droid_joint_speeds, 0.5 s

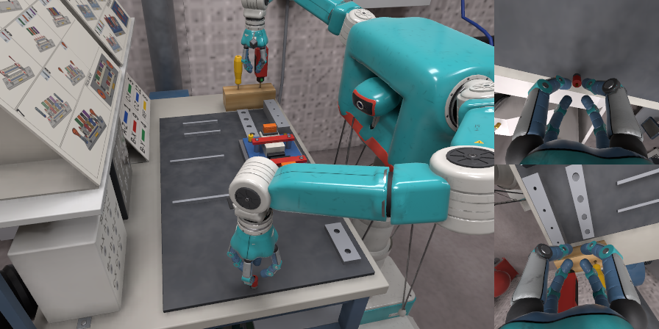R joints 93 85 -75 122 -71 89 -62, 370 -309 200, 0 0 -100, 50 -87 0, 20, tips 0 -17 123, 17 0 123, 0 16 123, -17 0 123. L joints 81 66 -84 84 -82 78 -87, 521 364 67, -1 -1 -100, -50 -87 1, 26, tips 0 20 123, 19 0 123, 0 -20 123, -19 0 123. Torso joints 457. Base. Camera 625 780 636, -17 -79 -60, -98 21 1

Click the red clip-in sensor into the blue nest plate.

[0.00, 0.00, 0.00, 0.00, 0.00, 0.00, 0.00, 0.84, 0.000, 0.000, 0.000, 0.000, 0.000, 0.000, 0.000, 0.000, 0.000, 0.000, 0.000, 0.000, -0.09, -0.05, -0.02, -0.03, -0.05, -0.10, 0.00, 0.80, 0.000, 0.000, 0.000, 0.000, 0.000, 0.000, 0.000, 0.000, 0.000, 0.000, 0.000, 0.000, 0.000, 0.000, 0.000, 0.000]
